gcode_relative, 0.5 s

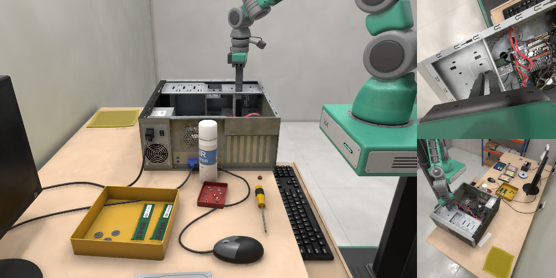R 416 -367 161, 0 -1 -100, 18 98 -1, 13. Camera 521 797 497, 1 -90 -43, -100 -1 -1

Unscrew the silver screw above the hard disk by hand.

G91 G1 X0.0 Y0.2 Z-0.6 A0.2 B0.1 C-59.9 S13.2
